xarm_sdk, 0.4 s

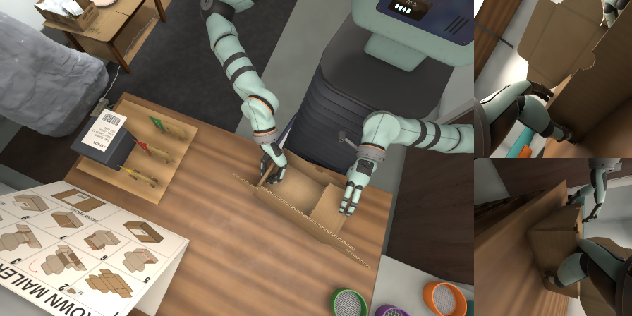R 448 -109 23, 59 -1 -81, 3 100 1, 5, tips 11 31 103, 17 48 104, 3 49 104. L 396 94 51, 58 20 -79, -80 -4 -60, 70, tips 12 -2 105, 18 -83 104, 2 -85 105. Base. Camera 633 -72 662, -27 -20 -94, -56 83 -2
right.set_servo_cartesian([447.9, -109.2, 22.8, 179.3, 35.9, 177.8])
right.set_gripper_position(49)
right.move_thumb(10.6, 31.0, 103.0)
right.move_index(17.0, 47.9, 103.8)
right.move_middle(3.2, 48.6, 103.7)
left.set_servo_cartesian([396.4, 94.0, 51.1, -143.1, 7.8, -81.0])
left.set_gripper_position(734)
left.move_thumb(11.7, -1.8, 104.7)
left.move_index(17.8, -83.0, 104.4)
left.move_middle(2.1, -85.1, 104.7)
base.move(0.0, 0.0, 0.0)

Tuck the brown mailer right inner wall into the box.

right.set_servo_cartesian([448.8, -110.6, 6.3, 180.1, 36.1, 176.7])
right.set_gripper_position(0)
right.move_thumb(13.9, 38.5, 101.0)
right.move_index(17.0, 45.7, 102.7)
right.move_middle(4.2, 48.7, 103.8)
left.set_servo_cartesian([398.2, 95.1, 44.8, -144.5, 7.9, -81.3])
left.set_gripper_position(582)
left.move_thumb(11.6, -4.7, 105.7)
left.move_index(18.0, -73.2, 105.8)
left.move_middle(3.4, -77.5, 105.6)
